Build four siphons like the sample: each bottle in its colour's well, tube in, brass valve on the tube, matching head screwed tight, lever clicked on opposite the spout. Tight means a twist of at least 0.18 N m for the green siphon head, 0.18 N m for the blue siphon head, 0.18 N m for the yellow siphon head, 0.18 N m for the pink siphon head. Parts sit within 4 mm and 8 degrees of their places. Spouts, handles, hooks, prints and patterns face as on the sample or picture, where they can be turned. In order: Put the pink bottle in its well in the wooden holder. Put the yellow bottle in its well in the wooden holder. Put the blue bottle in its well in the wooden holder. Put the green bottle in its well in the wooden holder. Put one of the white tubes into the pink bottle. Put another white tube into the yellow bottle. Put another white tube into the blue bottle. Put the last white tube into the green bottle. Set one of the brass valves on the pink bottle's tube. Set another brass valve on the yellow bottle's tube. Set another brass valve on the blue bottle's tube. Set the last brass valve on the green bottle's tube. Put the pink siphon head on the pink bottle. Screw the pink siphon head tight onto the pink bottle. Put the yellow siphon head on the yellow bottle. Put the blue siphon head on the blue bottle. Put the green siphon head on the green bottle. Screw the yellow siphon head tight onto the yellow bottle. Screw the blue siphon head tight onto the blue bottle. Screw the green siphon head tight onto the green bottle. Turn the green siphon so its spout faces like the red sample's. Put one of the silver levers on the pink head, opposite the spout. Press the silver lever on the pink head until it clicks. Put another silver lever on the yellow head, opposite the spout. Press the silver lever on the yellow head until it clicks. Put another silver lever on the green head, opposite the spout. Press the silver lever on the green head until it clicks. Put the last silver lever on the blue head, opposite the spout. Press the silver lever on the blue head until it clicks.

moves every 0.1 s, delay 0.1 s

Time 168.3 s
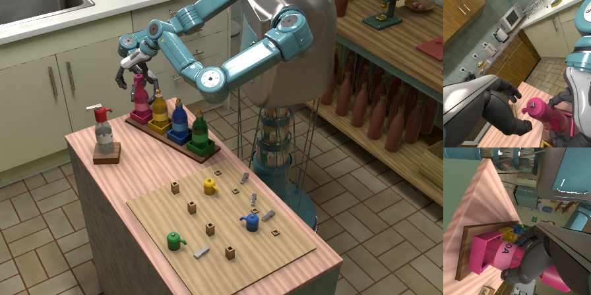C539 R429778667481557420597501477048t516510624i522573625m505572625e470739749 L425754657500600500597500524052t515487624i524420625m507420625e494725608

L487498496
L478499498
L473500505
L474499517
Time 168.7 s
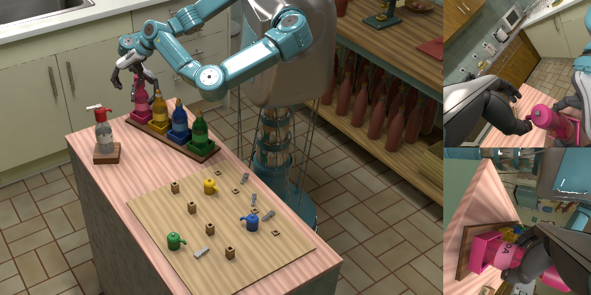C539 R429777667481557420597501477048t516510624i522573625m505572625e470739749 L419753656500600500597500524052t514487624i524420625m507420625e493723610

L481500529
L496500535t501498500
L513501533t502498500
L527501522
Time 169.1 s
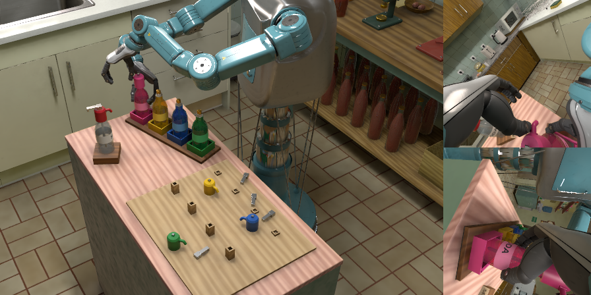C539 R429777667481557420597500477048t516510624i522573625m505572625e470739749 L412753667500600500597500524052t513487624i524420625m507420625e488721622

Rt501529495i499484497m500489496 L535501508t502500500e506509488
L534501490t502501500
L527501476t501502500
L511501466
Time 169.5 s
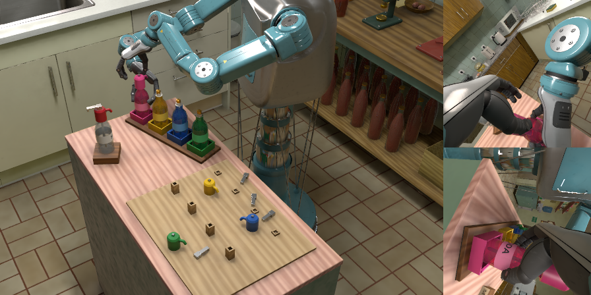C539 R430778667481557420597501477048t515511624i521573626m505572625e470740749 L425753671499600500597501524050t516485624i524420625m507420625e490724618

L495501464
L479501472t498502500
L468500484
L465500501t497501500
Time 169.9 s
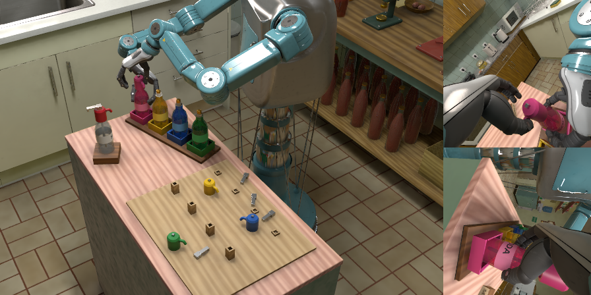C539 R429777666481557420597501477048t515511624i521573626m504572625e470739749 L426754659500600500597500524051t518486624i524420625m507420625e494725609

L468500517
L481500530t499498500
L496500536t500497500e490494527
L514501532
